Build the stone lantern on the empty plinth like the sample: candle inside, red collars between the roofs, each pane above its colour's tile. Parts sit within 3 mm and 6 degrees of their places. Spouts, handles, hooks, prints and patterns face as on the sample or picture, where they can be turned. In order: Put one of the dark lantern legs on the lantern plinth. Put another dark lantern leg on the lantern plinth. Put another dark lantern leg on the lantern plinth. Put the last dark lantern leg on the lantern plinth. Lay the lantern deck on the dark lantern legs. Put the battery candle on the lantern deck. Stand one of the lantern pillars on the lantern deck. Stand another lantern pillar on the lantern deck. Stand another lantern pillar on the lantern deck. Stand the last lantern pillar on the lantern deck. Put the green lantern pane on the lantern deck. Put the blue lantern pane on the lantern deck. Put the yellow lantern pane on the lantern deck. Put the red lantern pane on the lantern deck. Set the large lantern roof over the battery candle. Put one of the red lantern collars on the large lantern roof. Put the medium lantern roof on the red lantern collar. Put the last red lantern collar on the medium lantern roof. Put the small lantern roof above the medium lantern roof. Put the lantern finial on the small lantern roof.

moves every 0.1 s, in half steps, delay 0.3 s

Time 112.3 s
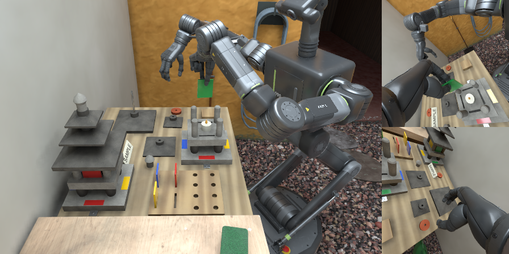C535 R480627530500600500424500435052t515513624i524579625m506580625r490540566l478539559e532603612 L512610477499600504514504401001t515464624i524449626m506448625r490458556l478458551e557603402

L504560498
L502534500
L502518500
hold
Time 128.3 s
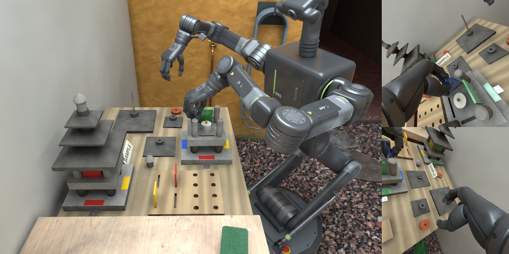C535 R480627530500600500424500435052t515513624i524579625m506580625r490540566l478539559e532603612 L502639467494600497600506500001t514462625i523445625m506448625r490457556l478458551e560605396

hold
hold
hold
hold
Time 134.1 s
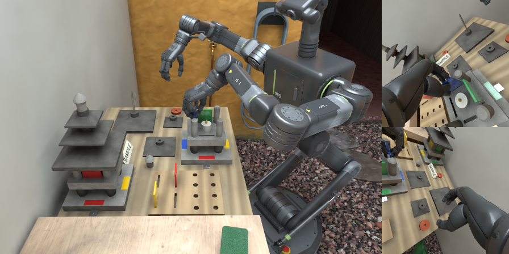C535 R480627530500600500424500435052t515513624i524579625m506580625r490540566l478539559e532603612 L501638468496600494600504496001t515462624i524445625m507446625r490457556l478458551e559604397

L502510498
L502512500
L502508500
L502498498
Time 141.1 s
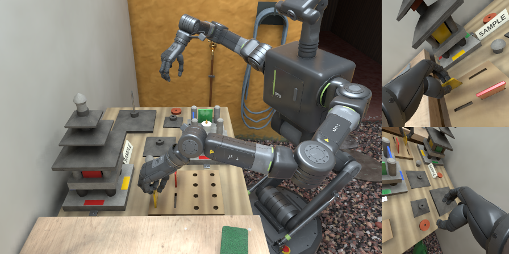C535 R480627530500600500424500435052t515513624i524579625m506580625r490540566l478539559e532604612 L471661397495600499600505501010t515466624i523440625m507441625r490459566l479461560e574622381

Lt500500499i500505500m500500499
Lt500493498i500502499m499504498
Lt501485495i499503498m499506497r500500497l500500498
L502494500t502480493i498505497m499508496l501500497
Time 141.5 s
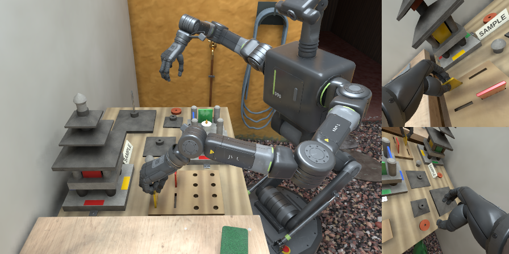C535 R480627530500600500424500435052t515513624i524579625m506580625r490540566l478539559e532604612 L471661397495600499600505501003t515463625i524444626m507445626r490459566l479461560e574622381

L502486500r500500497
L502468500t502484494i498507497r500500497l501499497
L504452502m499509496r500500497
L512442512i499507497l500500498
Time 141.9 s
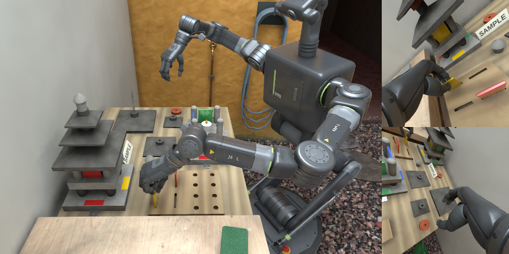C535 R480627530500600500424500435052t515513624i524579625m506580625r490540566l478539559e532604612 L471661397495600499600505501001t515461624i524445625m506445625r490459564l479461558e574622381

L524438528r500500497l500500498
L538430544
L546424558m500508496r500499497l500499498e512462488
L554424566e512458490
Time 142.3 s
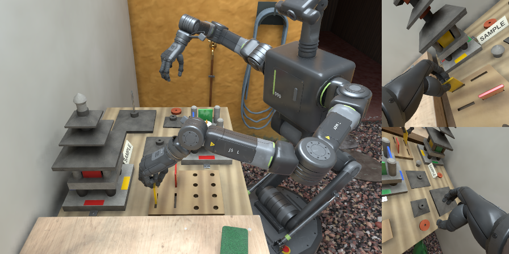C535 R480627530500600500424500435052t515513624i524579625m506580625r490540566l478539559e532604612 L472653398495600499600505501001t515461624i523445625m506446625r490459561l479460555e574618381

L556428570502498498500
L558430574t501484494r500499498l500499498
L558436576
L560440576
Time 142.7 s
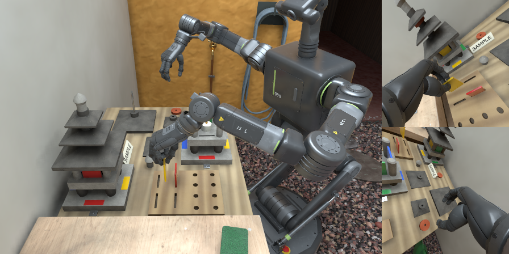C535 R480627530500600500424500435052t515513624i524579625m506580625r490540566l478539559e532604612 L480638409495600499600505501001t515461624i523445625m506446625r490459558l479460553e577611379

L562444580r499499499
L564448582e492458512
L566454584
L567460586
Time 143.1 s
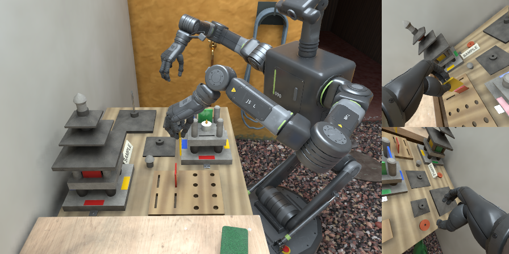C535 R480627530500600500424500435052t515513624i524579625m506580625r490540566l478539559e532603612 L491626424495600499600505502001t515461624i523445625m506446625r490458556l478459551e577605379

L567470586
L569480588
L569490590
L565504586
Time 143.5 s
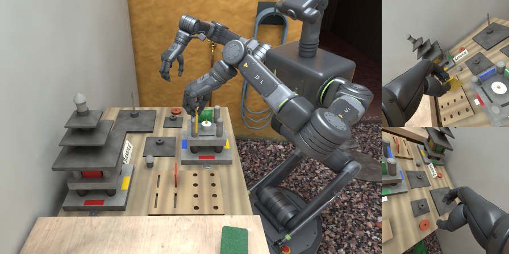C535 R480627530500600500424500435052t515513624i524579625m506580625r490540566l478539559e532603612 L504617441495600499600505502001t515461624i523445625m506446625r490457556l478459551e575597382

L560518576e472478538
L546528554
L530538534
L514556514
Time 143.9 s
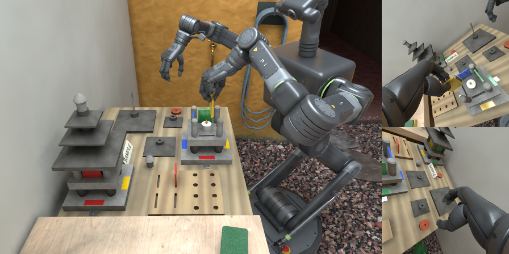C535 R480627530500600500424500435052t515513624i524579625m506580625r490540566l478539559e532603612 L517615460495600500600505502001t515461624i523445625m506446625r490457556l478459551e569592388

L506572504
L502570498
L502556498
L504538498
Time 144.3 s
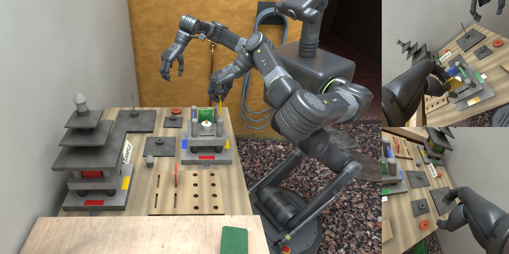C535 R480627530500600500424500435052t515513624i524579625m506580625r490540566l478539559e532603612 L524623468495600499600505502001t515461624i523445625m506446625r490457556l478459551e566592392

L504520500
L502506500
hold
hold
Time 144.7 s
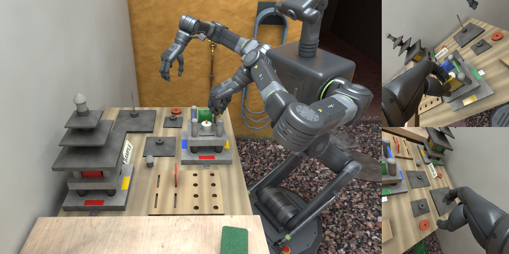C535 R480627530500600500424500435052t515513624i524579625m506580625r490540566l478539559e532603612 L524635468496600500600504502001t515461624i523445625m506446625r490457556l478459551e565600391

hold
L502500498498504502500
L502504498494508502500t500485495
L502512500
L502516500498504500500
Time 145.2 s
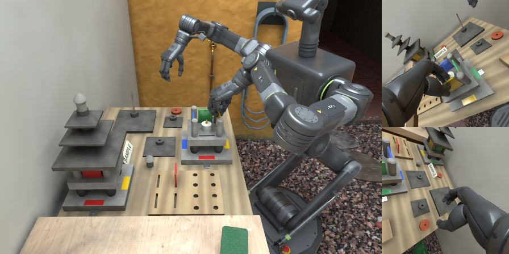C535 R480627530500600500424500435052t515513624i524579625m506580625r490540566l478539559e532603612 L524636468496600500600504502001t515461624i523445625m506446625r490457556l478459551e565601391

L502518500
L502514498
hold
hold
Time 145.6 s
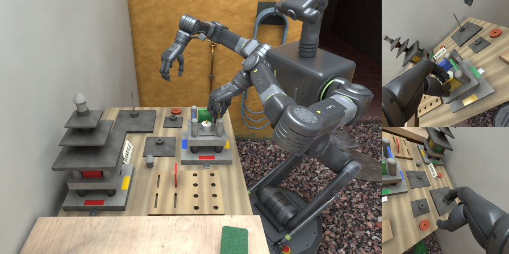C535 R480627530500600500424500435052t515513624i524579625m506580625r490540566l478539559e532603612 L524638468495600497600505498001t515461625i523445625m506446625r490457556l478459551e565602391

hold
L502500498
hold
hold
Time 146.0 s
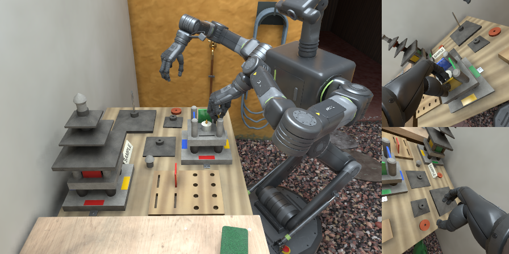C535 R480627530500600500424500435052t515513624i524579625m506580625r490540566l478539559e532603612 L524640468495600497600505497001t515461625i523445625m506446625r490457556l478459551e565603391

hold
hold
hold
hold
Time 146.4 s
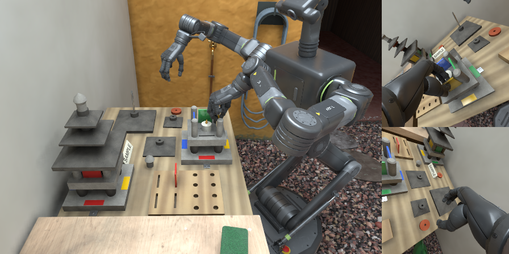C535 R480627530500600500424500435052t515513624i524579625m506580625r490540566l478539559e532603612 L524640468495600497600505498001t515461625i523445625m506446625r490457556l478459551e565603391

hold
Lt500491497i499504499m500505498
L502498498t500499500i500501500m500501500
Lt500501500i500499500m500499500
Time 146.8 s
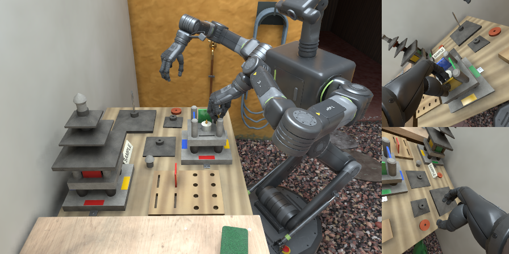C535 R480627530500600500424500435052t515513624i524579625m506580625r490540566l478539559e532603612 L524640468495600497600505498001t515461625i523445625m506446625r490457556l478459551e565603391

Lt500502500i500498500m500498500
Lt500502500i500498500m500498500
L502496500t500502500i500497500m500497500
L502492500t500507500i500493500m500493500r500502502l500501502
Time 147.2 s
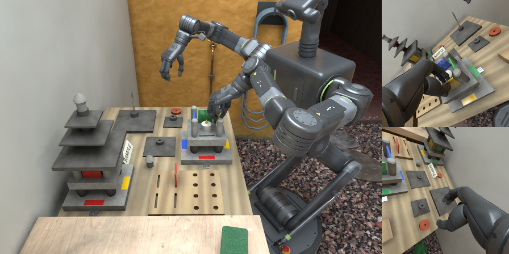C535 R480627530500600500424500435052t515513624i524579625m506580625r490540566l478539559e532603612 L524640468495600497600505497003t515463625i524444625m506445626r490457556l478459551e565603391

L502482500i500495500r500502506l500502505
L502464498i500496500r500501505
L502446498m500498500r500500503
L498442492r500500502l501501503e508460500
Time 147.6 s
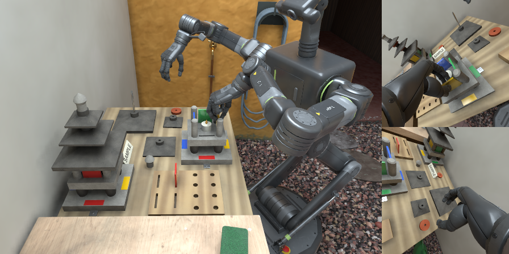C535 R480627530500600500424500435052t515513624i524579625m506580625r490540566l478539559e532603612 L524640468495600497600505498010t515466625i524440625m506441626r490458556l478459551e565603391

L490446484r500500502e512468494
L472454460l501501503
L454464436502498500500r500500502l501500502
L439482414r500500502
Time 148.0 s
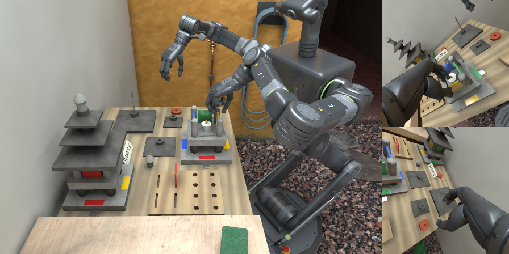C535 R480627530500600500424500435052t515513624i524579625m506580625r490540566l478539559e532603612 L523631468495600497600505497019t515471625i524437625m506436626r490459561l478461556e565597391

L433500408r500500502l500499501
L433520408500498500500r500500502
L433536408
L437550414502498502500e524536476
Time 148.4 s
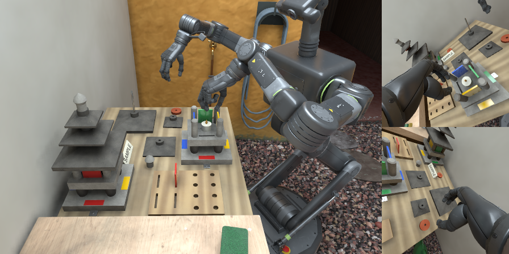C535 R480627530500600500424500435052t515513624i524579625m506580625r490540566l478539559e532603612 L515624456495600498600505498019t515471625i524436625m506436626r490459564l479462559e571597385

L440560418502498502500
L446570424
L450578430502498500500
L454582436
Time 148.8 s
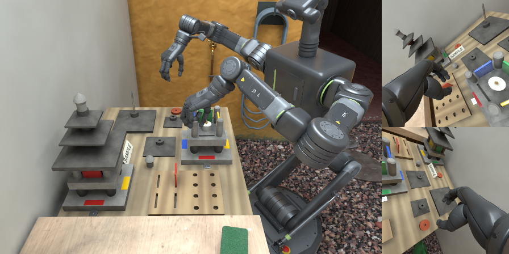C535 R480627530500600500424500435052t515513624i524579625m506580625r490540566l478539559e532603612 L501631438496600499600504499019t515471625i524436625m506436626r490459566l478461559e576604379

L460582444
L474574462
L490558480500498502500
L498538492
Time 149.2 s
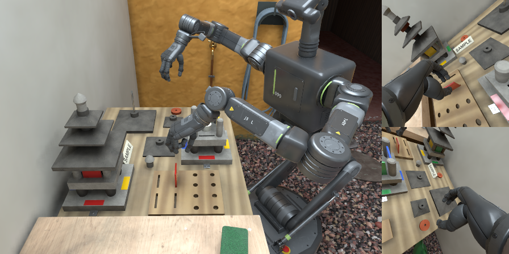C535 R480627530500600500424500435052t515513624i524579625m506580625r490540566l478539559e532603612 L490646424496600500600504501019t515471625i524436625m506436626r490459566l478461559e579614377

L502518498
L502506500
hold
hold
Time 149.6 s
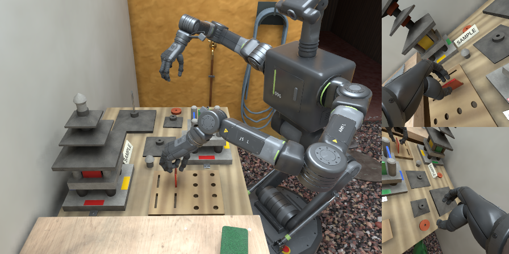C535 R480627530500600500424500435052t515513624i524579625m506580625r490540566l478539559e532604612 L486659418496600500600504501019t515471625i524436625m506436626r490459566l478461559e580621377

hold
L502498502t500493500i500505500m500506500
L504500502
Li500505500m500506500
Lt500494500i500505500m500506500
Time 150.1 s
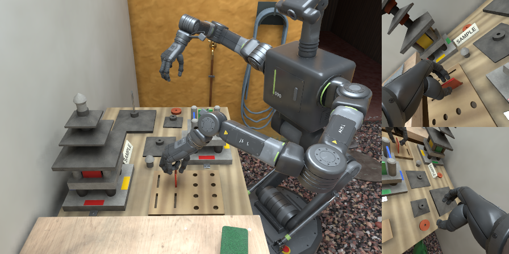C535 R480627530500600500424500435052t515513624i524579625m506580625r490540566l478539559e532603612 L486660418496600500600504502019t515471625i524437625m506436626r490459566l478461559e580621377

Lt500494500i500505500m500506500
Lt500494500i500505500m500506500
Lt500499499i500504500m500501499
Lt501490497i499503499m499504498
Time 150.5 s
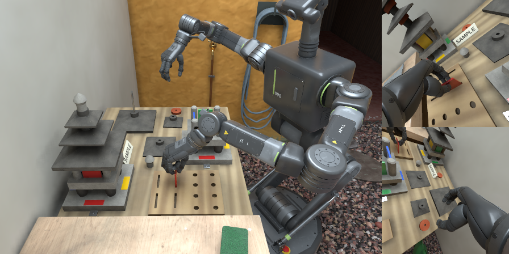C535 R480627530500600500424500435052t515513624i524579625m506580625r490540566l478539559e532603612 L486661419495600500600505501005t515463625i524443626m506444626r490459566l478461559e580621377

Lt501484494i499505497m499507496r500500497l501500497
Lt502479492i498506496m499509495
L502494500t502481493i498507497r500500497
L502484500i498508497r500500497l501499497
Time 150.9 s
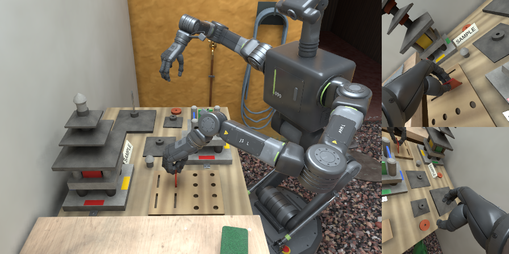C535 R480627530500600500424500435052t515513624i524579625m506580625r490540566l478539559e532603612 L486661419495600500600505502002t515462625i524445626m506445626r490459566l478461559e580621377

L502466500500504500500e498478498
L502446500500508500500r500500497e498468498
L502426498500518500500r500499497l500500498e498462498
L504410500500528500500
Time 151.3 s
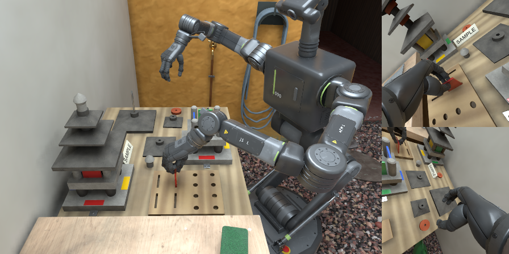C535 R480627530500600500424500435052t515513624i524579625m506580625r490540566l478539559e532603612 L486659419496600500600504501001t515461625i523445625m506445626r490460562l479460556e580621377

L504406502500536500500
L504406504500538500500r500499497l500499498
L506406506502540500500
L508406508502540500500
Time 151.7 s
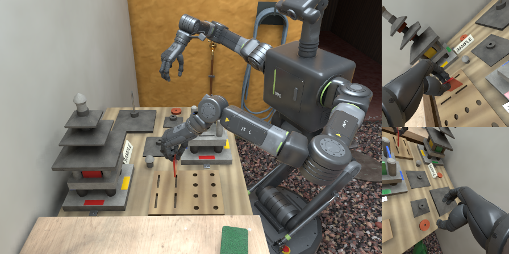C535 R480627530500600500424500435052t515513624i524579625m506580625r490540566l478539559e532603612 L486644419496600500599504487001t515461625i524445625m506445626r490459559l479460553e579614377

L510406512500540500500
L512408516500540500500
L516410520500540500500e478456524
L520412524500538500500e478454526
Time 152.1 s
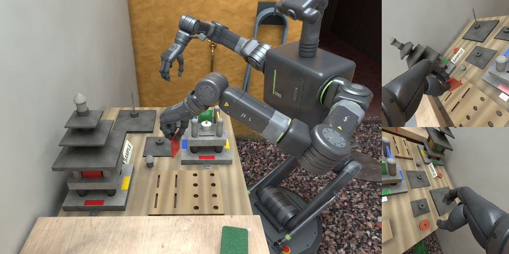C535 R480627530500600500424500435052t515513624i524579625m506580625r490540566l478539559e532603612 L487626421496600502592504460001t515461625i524445625m506445626r490458556l478459551e577607378

L526416532500538500500e480456528
L532424542500540500500
L538436552500540502500
L546454560500538500500
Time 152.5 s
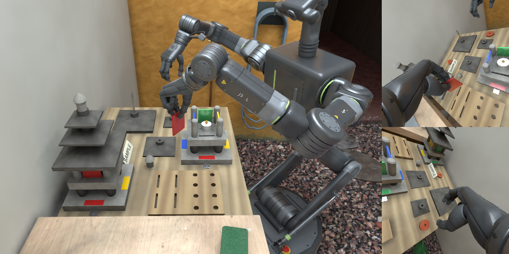C535 R480627530500600500424500435052t515513624i524579625m506580625r490540566l478539559e532604612 L490608425497600503577504437001t515461625i524445625m506445626r490458556l478459551e573599383

L550476566500538500500
L554496570500540500500
L554520566500538500500e490518504
L552536562500538498500e494528500
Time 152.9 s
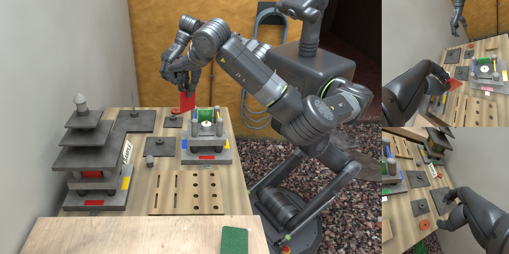C535 R480627530500600500424500435052t515513624i524579625m506580625r490540566l478539559e532603612 L497597436497600504557504418001t515461625i524445625m506445626r490458556l478459551e569593388

L546554552502538498500
L540564546502540498500
L530576534502538500500
L522586524500536500500
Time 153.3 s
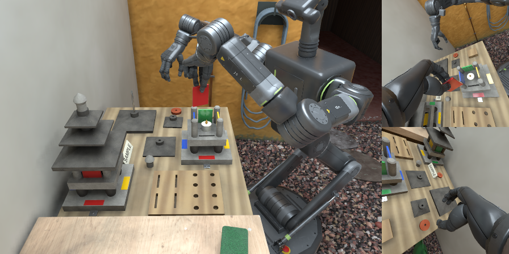C535 R480627530500600500424500435052t515513624i524579625m506580625r490540566l478539559e532604612 L508602450499600504533504406001t515461625i524445625m506445626r490458556l478459551e567596389

L512596510500526500500
L506600502500516500500e504556494
L504586498
L504564498500502500500
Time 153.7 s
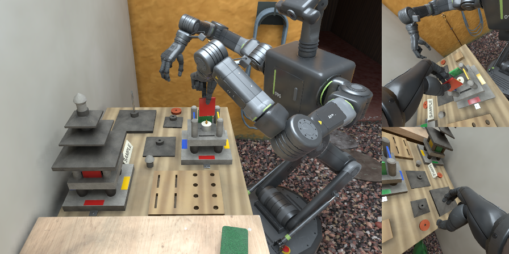C535 R480627530500600500424500435052t515513624i524579625m506580625r490540566l478539559e532603612 L513618457500600504507504400001t515461625i524445625m506445626r490458556l478459551e565607390

L504538500
L502518500
L502506500
L502500498t501483494r499499499l500499499
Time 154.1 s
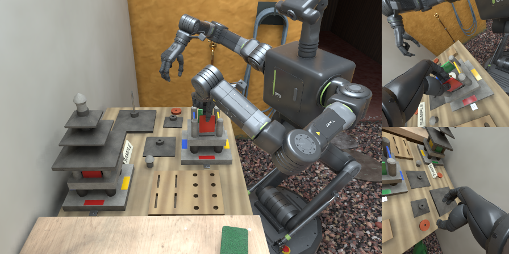C535 R480627530500600500424500435052t515513624i524579625m506580625r490540566l478539559e532604612 L513634457500600504503504400001t515461625i524445625m506445626r490458556l478459551e566617388

hold
hold
hold
L504500498500502502500
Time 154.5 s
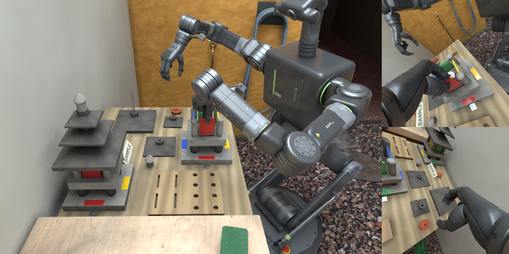C535 R480627530500600500424500435052t515513624i524579625m506580625r490540566l478539559e532604612 L513636457500600504503504400001t515461625i524445625m506445626r490458556l478458551e567619388

L504506498500506502500
L504514498
L502518500
L502518500
L502512498
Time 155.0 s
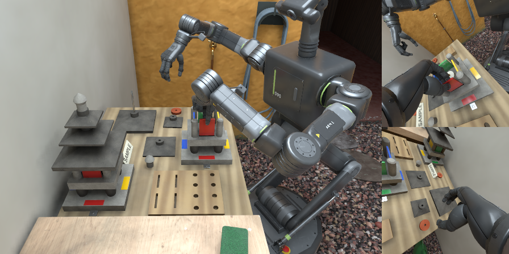C535 R480627530500600500424500435052t515513624i524579625m506580625r490540566l478539559e532604612 L513637456499600504500504400001t515461625i524445625m506445626r489457555l478458550e567620388

L504506498
hold
hold
hold
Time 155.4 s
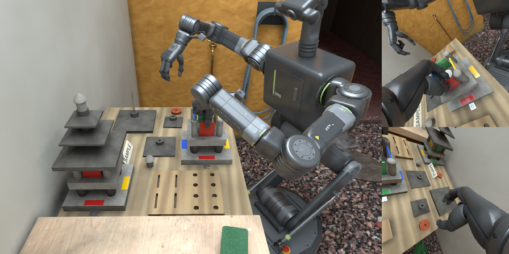C535 R480627530500600500424500435052t515513624i524579625m506580625r490540566l478539559e532604612 L513640456500600504500504400001t515461625i524445625m506445626r489457555l478458550e567622388

hold
hold
hold
hold
